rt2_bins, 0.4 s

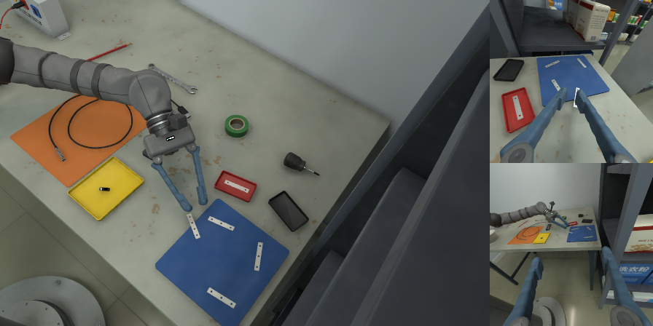R 408 -244 209, 47 80 -38, 86 -51 0, 124. L 617 176 48, 37 -79 -49, -91 -42 0, 18. Camera 645 -156 701, 11 55 -83, 99 -7 9

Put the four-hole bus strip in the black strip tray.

0 128 128 128 128 128 128 0 123 124 120 128 127 122 218
